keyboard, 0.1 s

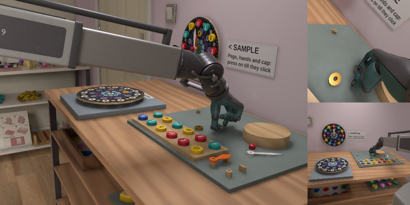R 212 336 903, 2 100 2, 72 -3 70, 5, tips 17 29 104, 18 67 105, 7 32 72, -8 28 65, -17 31 57. Base. Camera 350, 1 27 96, 100 -2 0

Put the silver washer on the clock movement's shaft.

> a11 r11 w9 x5
